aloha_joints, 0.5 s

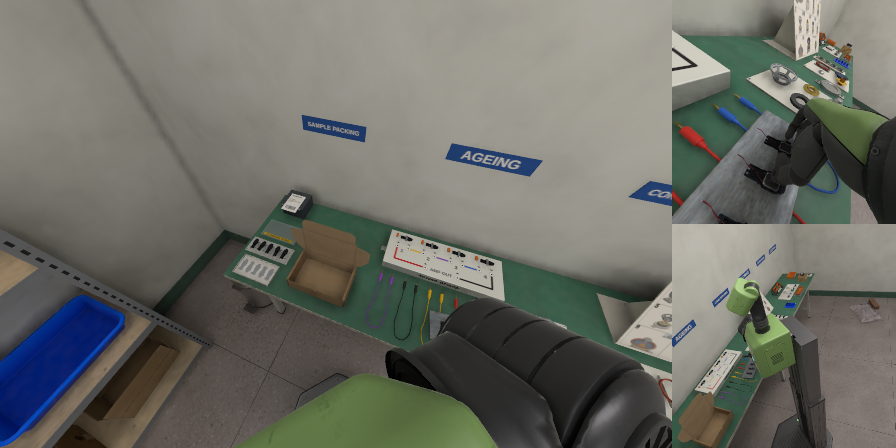R joints -40 39 72 -54 148, 50 -578 9, 15 -13 -98, -57 -82 3, 15, tips 17 26 107, 17 69 108, 6 43 74, -10 40 66. Torso joints 906. Base. Camera 119 -34 857, 57 -28 -77, -44 -90 0
[-0.697, 0.689, 1.264, -0.939, 2.590, 0.16, 0.017, 0.026, 0.107, 0.017, 0.069, 0.108, 0.006, 0.043, 0.074, -0.010, 0.040, 0.066, 0.906, 0.000, 0.000, 0.000]

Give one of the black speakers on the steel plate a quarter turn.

[-0.674, 0.676, 1.230, -0.925, 2.573, 0.17, 0.016, 0.025, 0.107, 0.017, 0.068, 0.108, 0.006, 0.043, 0.074, -0.010, 0.040, 0.067, 0.906, 0.000, 0.000, 0.000]
